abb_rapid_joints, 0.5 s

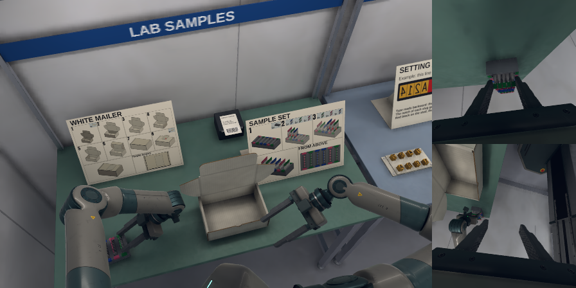R joints 22 74 -43 124 -59 56 104, 374 -222 236, -13 83 -55, -99 -16 -1, 80. L joints 78 11 -131 82 79 -101 -1, 532 278 66, -12 81 -57, -99 -16 -1, 56. Torso joints 903. Base. Camera 13 33 1292, 57 -13 -81, -24 -97 -2
T_ROB_R: MoveAbsJ [22.3,73.9,-43.1,124.2,-59.3,56.2,103.9], vmax, fine, tool0;
T_ROB_R: g_MoveTo 79.7;
T_ROB_L: MoveAbsJ [78.3,11.2,-130.9,82.3,79.2,-101.4,-0.9], vmax, fine, tool0;
T_ROB_L: g_MoveTo 55.7;
Set_torso [902.9];
Set_base [0.0,0.0,0.0];

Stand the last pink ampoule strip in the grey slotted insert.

T_ROB_L: MoveAbsJ [78.2,11.1,-130.9,81.8,79.2,-101.4,-1.3], vmax, fine, tool0;
T_ROB_L: g_MoveTo 73.7;
Set_base [0.0,0.1,0.0];
